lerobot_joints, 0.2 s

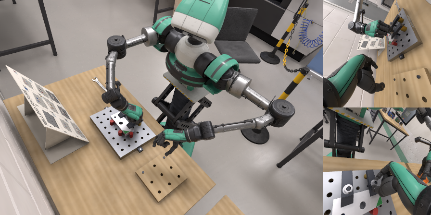R joints 90 13 -90 71 123 -85 -86, 429 51 94, -3 -2 -100, -79 62 1, 5, tips 14 31 124, 16 58 125, 7 44 72, -10 40 64, -21 39 57. L joints 77 99 -81 129 104 -24 -58, 452 278 150, 57 2 -82, -35 91 -22, 32, tips 15 -14 124, 15 -79 125, 6 -44 74, -10 -40 66, -21 -39 60. Torso joints 274. Base. Camera 850 563 970, -51 -43 -75, -75 64 14
{"right_j1.pos": 90.3, "right_j2.pos": 13.3, "right_j3.pos": -90.4, "right_j4.pos": 71.3, "right_j5.pos": 123.3, "right_j6.pos": -85.5, "right_j7.pos": -85.8, "right_grip.pos": 5, "right_thumb_x.pos": 13.6, "right_thumb_y.pos": 31.1, "right_thumb_z.pos": 124.1, "right_index_x.pos": 15.8, "right_index_y.pos": 58.0, "right_index_z.pos": 125.2, "right_middle_x.pos": 6.5, "right_middle_y.pos": 43.9, "right_middle_z.pos": 71.8, "right_ring_x.pos": -9.6, "right_ring_y.pos": 39.8, "right_ring_z.pos": 63.6, "right_little_x.pos": -20.9, "right_little_y.pos": 39.2, "right_little_z.pos": 57.4, "left_j1.pos": 77.4, "left_j2.pos": 99.4, "left_j3.pos": -80.7, "left_j4.pos": 129.3, "left_j5.pos": 104.0, "left_j6.pos": -24.2, "left_j7.pos": -58.0, "left_grip.pos": 34, "left_thumb_x.pos": 14.6, "left_thumb_y.pos": -13.9, "left_thumb_z.pos": 124.3, "left_index_x.pos": 15.0, "left_index_y.pos": -78.9, "left_index_z.pos": 125.0, "left_middle_x.pos": 6.4, "left_middle_y.pos": -43.8, "left_middle_z.pos": 74.3, "left_ring_x.pos": -9.8, "left_ring_y.pos": -39.9, "left_ring_z.pos": 66.1, "left_little_x.pos": -21.0, "left_little_y.pos": -38.7, "left_little_z.pos": 60.0, "t1.pos": 273.8, "forward.pos": 0.0, "left.pos": 0.0, "turn_left.pos": 0.0}

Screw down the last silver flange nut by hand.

{"right_j1.pos": 91.8, "right_j2.pos": 23.3, "right_j3.pos": -92.4, "right_j4.pos": 85.6, "right_j5.pos": 120.0, "right_j6.pos": -67.1, "right_j7.pos": -61.5, "right_grip.pos": 0, "right_thumb_x.pos": 16.8, "right_thumb_y.pos": 51.0, "right_thumb_z.pos": 117.3, "right_index_x.pos": 19.8, "right_index_y.pos": 38.0, "right_index_z.pos": 117.2, "right_middle_x.pos": 6.5, "right_middle_y.pos": 43.9, "right_middle_z.pos": 68.8, "right_ring_x.pos": -9.6, "right_ring_y.pos": 39.8, "right_ring_z.pos": 60.6, "right_little_x.pos": -19.9, "right_little_y.pos": 39.2, "right_little_z.pos": 54.3, "left_j1.pos": 77.5, "left_j2.pos": 99.5, "left_j3.pos": -80.6, "left_j4.pos": 129.4, "left_j5.pos": 104.0, "left_j6.pos": -24.4, "left_j7.pos": -57.9, "left_grip.pos": 33, "left_thumb_x.pos": 14.7, "left_thumb_y.pos": -14.7, "left_thumb_z.pos": 124.3, "left_index_x.pos": 15.1, "left_index_y.pos": -79.4, "left_index_z.pos": 124.9, "left_middle_x.pos": 6.4, "left_middle_y.pos": -43.8, "left_middle_z.pos": 74.4, "left_ring_x.pos": -9.9, "left_ring_y.pos": -40.0, "left_ring_z.pos": 65.9, "left_little_x.pos": -20.7, "left_little_y.pos": -38.6, "left_little_z.pos": 59.9, "t1.pos": 273.3, "forward.pos": 0.2, "left.pos": 0.0, "turn_left.pos": 0.0}
